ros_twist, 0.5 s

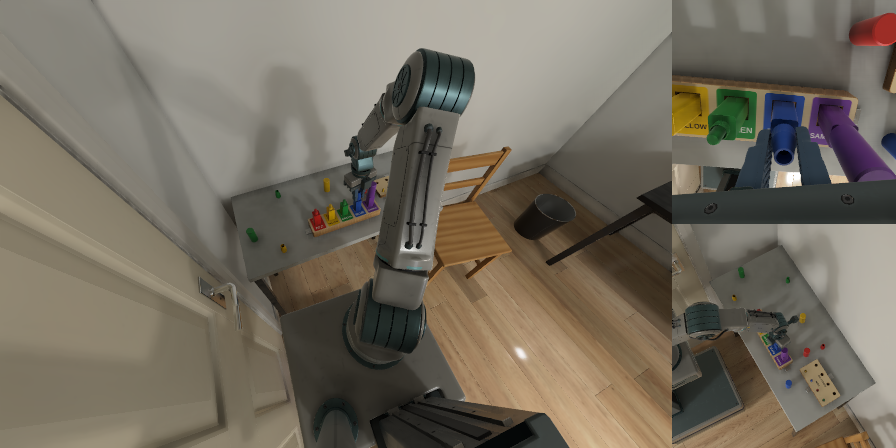R 521 -146 111, -1 -1 -100, 25 -97 1, 21. Base. Head -19 55. Camera -9 126 774, 54 -18 -82, -32 -95 0

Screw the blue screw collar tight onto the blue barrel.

twist: {linear: {x: -0.002, y: -0.001, z: -0.001}, angular: {x: -0.03, y: -0.03, z: -2.22}}
gripper: {position: 0.017}
cmd_vel: {linear: {x: 0.000, y: 0.000}, angular: {z: 0.000}}
head: {pan: 0.00, tilt: 0.00}
